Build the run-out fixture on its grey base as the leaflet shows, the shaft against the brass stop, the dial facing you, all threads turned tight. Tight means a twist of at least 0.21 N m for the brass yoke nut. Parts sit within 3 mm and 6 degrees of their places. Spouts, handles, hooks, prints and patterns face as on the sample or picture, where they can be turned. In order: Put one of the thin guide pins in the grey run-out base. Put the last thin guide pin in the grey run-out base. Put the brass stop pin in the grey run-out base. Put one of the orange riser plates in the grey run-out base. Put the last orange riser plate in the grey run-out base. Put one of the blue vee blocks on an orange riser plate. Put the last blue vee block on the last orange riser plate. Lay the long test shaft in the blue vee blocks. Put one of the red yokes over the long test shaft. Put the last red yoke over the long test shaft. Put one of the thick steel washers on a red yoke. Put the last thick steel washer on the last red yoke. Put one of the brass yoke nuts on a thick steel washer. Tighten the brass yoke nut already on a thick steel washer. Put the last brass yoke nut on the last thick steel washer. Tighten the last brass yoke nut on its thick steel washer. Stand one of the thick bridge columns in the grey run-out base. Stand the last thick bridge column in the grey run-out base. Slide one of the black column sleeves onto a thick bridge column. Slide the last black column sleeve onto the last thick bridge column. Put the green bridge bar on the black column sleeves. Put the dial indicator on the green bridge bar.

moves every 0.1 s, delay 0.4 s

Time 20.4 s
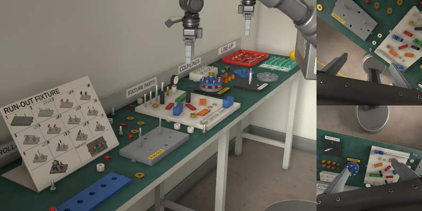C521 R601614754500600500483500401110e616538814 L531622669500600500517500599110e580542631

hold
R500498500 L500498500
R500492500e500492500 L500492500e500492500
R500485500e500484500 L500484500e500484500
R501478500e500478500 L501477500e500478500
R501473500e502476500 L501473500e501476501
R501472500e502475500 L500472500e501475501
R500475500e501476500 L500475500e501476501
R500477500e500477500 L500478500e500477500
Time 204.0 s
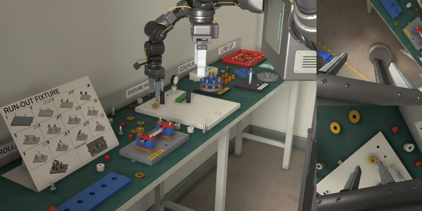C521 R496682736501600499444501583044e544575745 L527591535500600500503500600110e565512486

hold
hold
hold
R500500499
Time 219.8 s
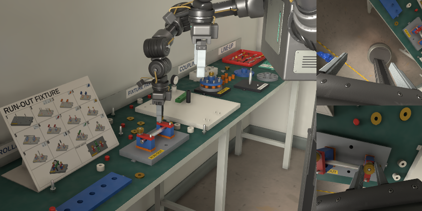C521 R501682661500600500535500594027e526588710 L527591534500600500503500600110e564512486

R501499500500558500500e500500500
R501499500499557500500e500500501
R501499500499558500500e500499501
R501499500500558500500
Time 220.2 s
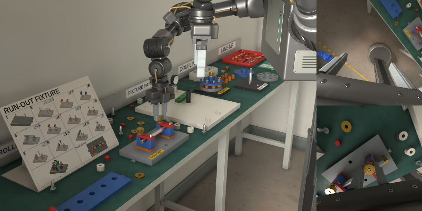C521 R501682661500600500592500539027e526588710 L527591534500600500503500600110e565512486

R501499500500558500500e500499500
R500499500499557500500e500499501
R500499500499557500500e499497500
R500499500500557500500e500500500
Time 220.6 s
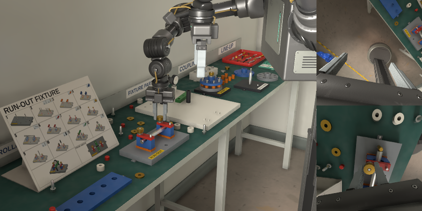C521 R501682661500600500592500460027e526588710 L527591534500600500503500600110e565512486

R500499500500557499500
R500499500499554500500
R500499500499536500500
R500499500500515500500
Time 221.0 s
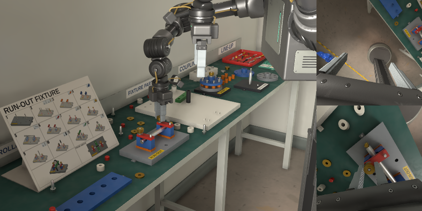C521 R501682661499600500535500406027e526588710 L527591534500600500503500600110e565512486

R500499501500503500500
hold
hold
R500499501500496500510
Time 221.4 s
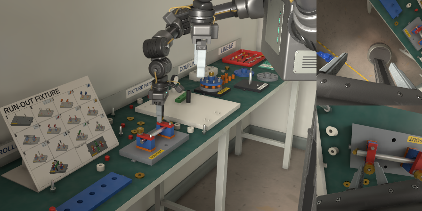C521 R501682661500600500475500403027e527591711 L527591534500600500503500600110e565512486

R500499501500489500507
R500499500500471500500e497490499
R501499500500453500500
R500499499500444500500
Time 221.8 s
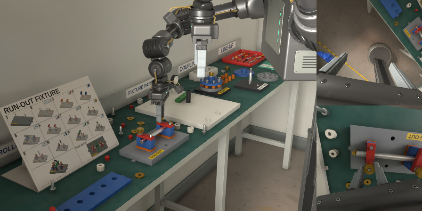C521 R501682661500600500474500403027e527591711 L527591534500600500503500600110e565512486

R500500499500441500500
R501500500500440500500e496486497
R500500500500441500500
R500499500500441500500
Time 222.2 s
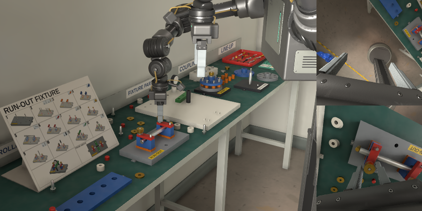C521 R501681661500600500521500402034e526587710 L527591534500600500503500600110e565512486

R500500500500441500500
R501500500500440500500e496487494
R500500500500441500500
R500499500500441500500e496484493
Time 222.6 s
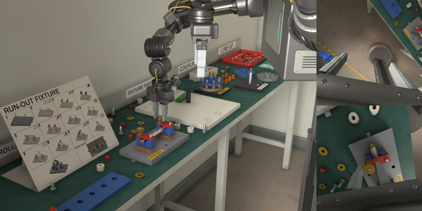C521 R501682661500600500587500450034e524582709 L527591534500600500503500600110e565512486

R500499500500441500500
R500500500500441501500
R500500500500440500500e499493497
R500500500500441500500
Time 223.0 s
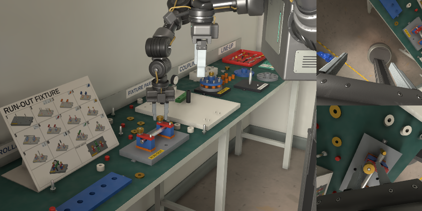C521 R502682661500600500595500531034e522577706 L527591534500600500503500600110e564512486

R500500500500441500500e500500500
R500500500500441500500e501504503
R500500500500440500500
R500499501500440500500e501502503
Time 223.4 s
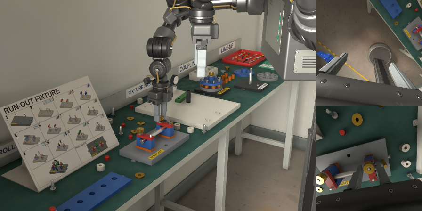C521 R501681661500600500541500591034e521573704 L527591534500600500503500600110e564512486

R501499500500440500500
R501500501500441500500e500501500
R499500500500441500500e500500499
R500501501500441500500e501501502
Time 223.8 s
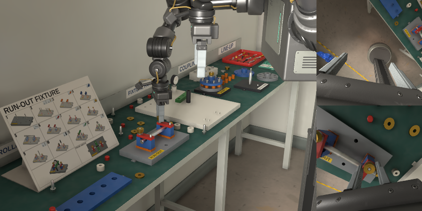C521 R501682661500600500460500592034e521574704 L527591534500600500503500600110e565512486

R500500500500441500500e500499500
R500499500500440500500e500498500
R500500500500444500489
R501500500500465500500
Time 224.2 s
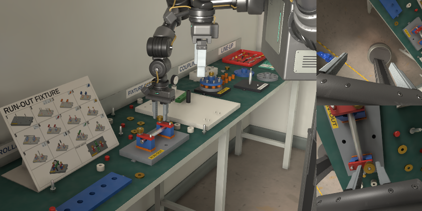C521 R501682661500600500405500532034e522574704 L527591534500600500503500600110e564512486

R500500499500491500500
R500500500500521500500
R501500500500543500493
R501500500499554500500
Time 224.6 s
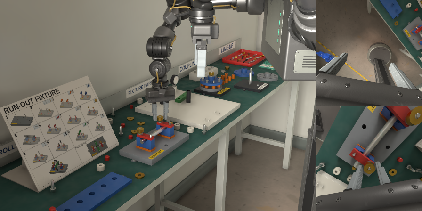C521 R501682661500600500411500455034e521572704 L527591534500600500503500600110e564512486

R501500500499556500500
R501500500500556500500
R501500500500556500500
R501500500500556500500
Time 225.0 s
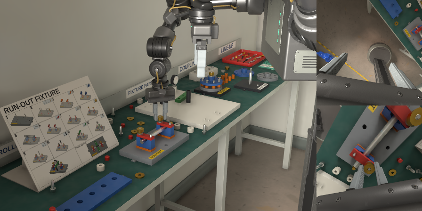C521 R501682661500600500401500488027e522576706 L527591534500600500503500600110e565512486

R501500500500556500500
R501500500500556500500
R501500500499556500500e503510504
R501500500499557500500
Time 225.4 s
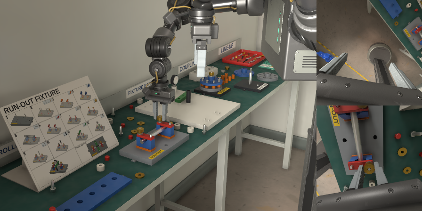C521 R501682661500600500421500561027e524581708 L527591534500600500503500600110e565512486

R501500500500556499500
R501499500500556499500e503508502
R501499500500556500500e501501501
R501499500500556500500
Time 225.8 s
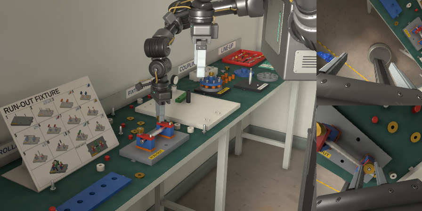C521 R501682661499600500488500599027e525586710 L527591534500600500503500600110e565512486

R501499500500556500500e500498501
R501499500499556500500
R500499501500555500500e499498499
R500500501500556500500e499498499
